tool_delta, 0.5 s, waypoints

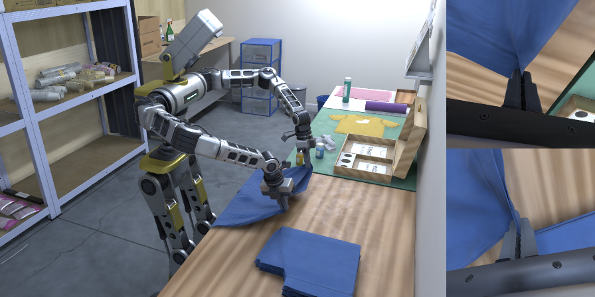R 200 791 1140, 32 94 12, 85 -23 -47, 3. L 349 790 1449, 16 96 -23, 43 14 89, 3. Base. Camera 893, -1 44 90, 100 3 0

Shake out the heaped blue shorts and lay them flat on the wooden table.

R500500500500500500497 L500500500500500500498
